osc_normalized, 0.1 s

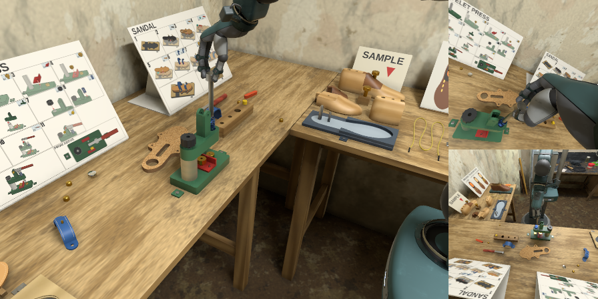R 627 -44 255, 3 17 -98, 94 -34 -3, 15, tips 16 32 124, 24 61 125, 6 63 125. Base. Camera 217 602 554, 41 -73 -55, -86 -51 3

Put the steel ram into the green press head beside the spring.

[0.002, 0.000, -0.016, -0.021, -0.025, 0.026, 0.99, 0.000, 0.000, 0.000, 0.000, 0.000, 0.000, 0.000, 0.000, 0.000, 0.000, 0.000, 0.000]
